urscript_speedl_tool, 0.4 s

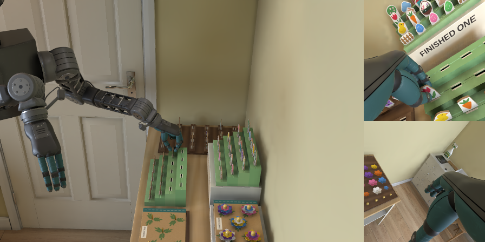R -318 688 860, 0 100 0, 48 0 -88, 96, tips 15 -12 123, 21 106 124, 4 106 125, -13 107 122. L -24 1049 1474, 11 99 0, -99 11 -1, 7, tips 14 -36 124, 24 -58 126, 7 -58 126, -10 -40 64. Base. Camera 1151, 1 53 85, 100 -1 0

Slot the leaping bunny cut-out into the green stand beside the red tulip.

speedl(in_tool([0.000, 0.000, 0.000, 0.00, 0.00, 0.00]), a=5) # right
rq_move(0) # right
set_thumb([0.000, 0.000, 0.000]) # right
set_index([0.000, 0.000, 0.000]) # right
set_middle([0.000, 0.000, 0.000]) # right
set_ring([0.000, 0.000, 0.000]) # right
speedl(in_tool([-0.011, -0.006, -0.062, 0.00, 0.00, 0.00]), a=5) # left
rq_move(216) # left
set_thumb([0.003, 0.009, 0.000]) # left
set_index([0.001, -0.007, 0.000]) # left
set_middle([0.000, -0.008, 0.000]) # left
set_ring([0.000, 0.001, 0.002]) # left
set_base([0.000, 0.000, 0.000])
